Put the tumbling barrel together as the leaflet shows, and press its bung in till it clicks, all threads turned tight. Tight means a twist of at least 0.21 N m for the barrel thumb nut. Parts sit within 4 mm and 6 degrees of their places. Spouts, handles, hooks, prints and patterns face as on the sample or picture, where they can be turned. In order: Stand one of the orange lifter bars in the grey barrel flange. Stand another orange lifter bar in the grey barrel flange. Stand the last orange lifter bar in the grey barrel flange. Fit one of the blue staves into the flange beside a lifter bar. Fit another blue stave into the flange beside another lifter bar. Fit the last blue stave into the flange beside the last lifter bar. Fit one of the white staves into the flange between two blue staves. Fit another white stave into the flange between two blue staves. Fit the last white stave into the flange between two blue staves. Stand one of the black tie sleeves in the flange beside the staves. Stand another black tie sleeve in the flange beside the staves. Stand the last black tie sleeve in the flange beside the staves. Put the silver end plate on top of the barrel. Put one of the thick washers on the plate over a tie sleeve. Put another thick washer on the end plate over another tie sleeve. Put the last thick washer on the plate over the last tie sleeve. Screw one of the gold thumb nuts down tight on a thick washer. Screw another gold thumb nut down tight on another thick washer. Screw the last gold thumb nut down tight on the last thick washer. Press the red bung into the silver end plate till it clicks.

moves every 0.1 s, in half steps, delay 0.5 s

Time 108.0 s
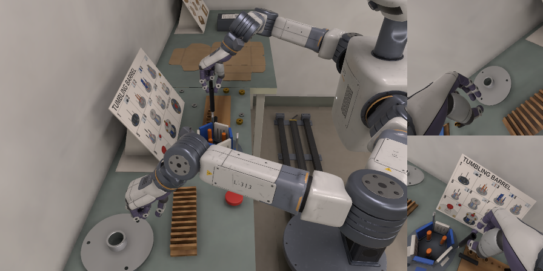C539 R500635478499599484401500510003t515534624i516560625m506544563r490543556l478541551e553611558 L462647364500600500599500490017t515469624i524438625m506437625r490460566l479461560e562605330

R502510501
R502522501496500502500
R500534503
R500540503
R499556502
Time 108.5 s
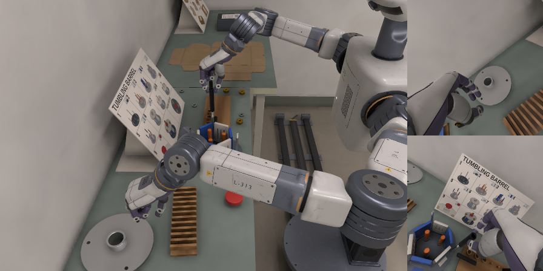C539 R500635478498599487401499510003t515534624i516560625m506544563r490543556l478541551e553611558 L462647364500600500599500490017t515469624i524438625m506437625r490460566l479461560e562605330

R500572500
R500582500
R502582501
R502574501
R502562501
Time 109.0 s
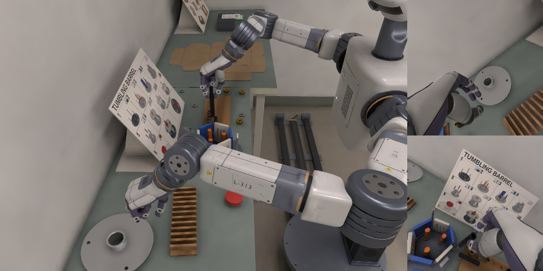C539 R500644479497599485401498510003t515534624i516560625m506544563r490543556l478541551e554615560 L462647364500600500599500490017t515469624i524438625m506437625r490460566l479461560e562605330

R500544500
R500530500
R500514500
hold
hold
